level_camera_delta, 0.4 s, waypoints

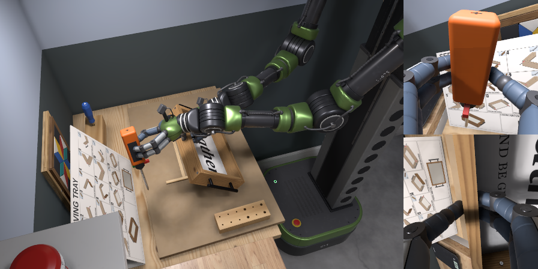R -71 915 746, -53 83 -16, 80 55 24, 9, tips 0 -14 144, 12 12 146, -12 12 146. L -208 778 601, -84 12 -52, -44 40 80, 35, tips 0 27 144, 12 -26 145, -12 -26 145. Base. Camera 1951, -2 77 64, 100 3 0

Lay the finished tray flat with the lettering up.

R521539506508500473491t500534478i500472485m500472484 L502499500500500500486t500465485i500530487m500531487 B500500500
